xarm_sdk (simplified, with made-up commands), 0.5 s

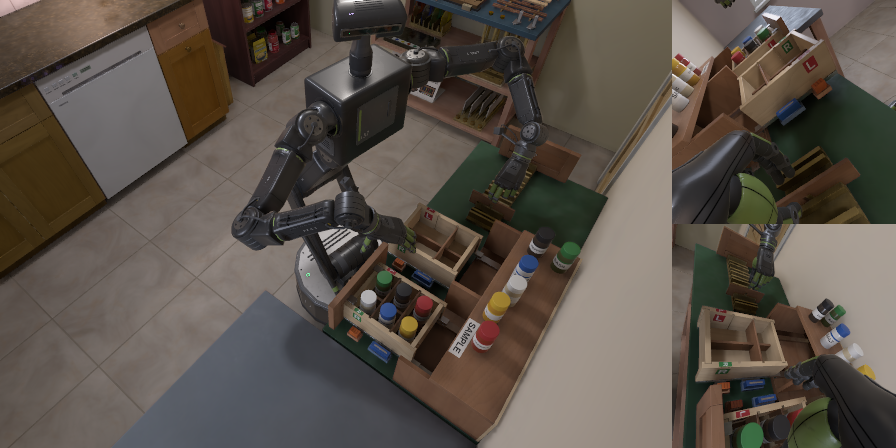R 408 -257 264, 0 0 -100, 48 88 0, 96, tips 15 -12 123, 21 106 124, 4 106 125, -13 107 122, -28 104 102. L 432 256 99, -1 -1 -100, -21 98 0, 26, tips 14 -26 124, 24 -67 126, 6 -67 125, -10 -40 66, -21 -39 60. Base. Camera 823 -783 1213, -46 40 -79, 66 75 -1
right.set_servo_cartesian([408.3, -257.2, 264.4, 179.9, -0.3, 151.5])
right.set_gripper_position(850)
right.move_thumb(14.9, -12.1, 123.1)
right.move_index(21.1, 105.7, 124.2)
right.move_middle(3.9, 106.3, 125.3)
right.move_ring(-12.5, 106.7, 121.6)
right.move_little(-28.2, 104.4, 102.2)
left.set_servo_cartesian([432.3, 256.1, 99.0, -179.8, -0.4, -168.0])
left.set_gripper_position(228)
left.move_thumb(14.4, -26.5, 124.2)
left.move_index(23.9, -67.1, 125.6)
left.move_middle(6.4, -67.3, 125.3)
left.move_ring(-9.8, -40.1, 66.2)
left.move_little(-21.5, -39.1, 59.6)
base.move(0.0, 0.0, 0.0)

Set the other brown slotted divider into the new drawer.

right.set_servo_cartesian([408.3, -257.2, 264.3, 179.9, -0.3, 151.5])
left.set_servo_cartesian([432.7, 254.6, 99.2, -179.8, -0.4, -168.0])
left.move_thumb(14.6, -26.4, 124.6)
left.move_middle(6.7, -67.7, 125.7)
left.move_ring(-9.8, -40.2, 65.8)
left.move_little(-21.3, -39.1, 59.7)
